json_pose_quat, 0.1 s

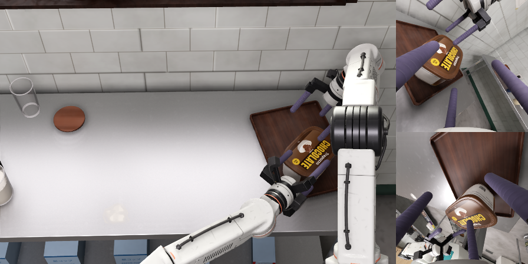R 473 -660 144, 22 40 -89, 1 -91 -41, 116. L 377 -504 167, 4 -97 -24, -56 -22 80, 116. Camera 82 265 1463, 38 -41 -83, -73 -69 1
{"right": {"position": [0.473, -0.660, 0.144], "rotation": [0.207, -0.972, 0.019, -0.110], "gripper": 0.116}, "left": {"position": [0.377, -0.504, 0.167], "rotation": [0.584, 0.756, -0.221, 0.197], "gripper": 0.116}}

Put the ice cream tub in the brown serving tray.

{"right": {"position": [0.474, -0.656, 0.132], "rotation": [0.215, -0.970, 0.030, -0.111]}, "left": {"position": [0.375, -0.509, 0.157], "rotation": [0.596, 0.745, -0.226, 0.197]}}
